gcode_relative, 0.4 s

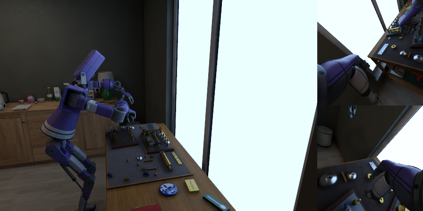R 475 91 120, 2 1 -100, 85 52 3, 15, tips 15 25 124, 15 68 126, 6 43 74, -10 40 66. L 473 432 208, 0 0 -100, -87 50 0, 96, tips 15 12 123, 21 -106 124, 4 -106 125, -13 -107 122. Base. Camera 294 -1657 748, 24 93 -27, 97 -25 0

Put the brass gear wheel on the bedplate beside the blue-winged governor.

T1 G91 G1 X71.6 Y23.1 Z-27.9 A-0.5 B1.2 C-0.7 S15.2
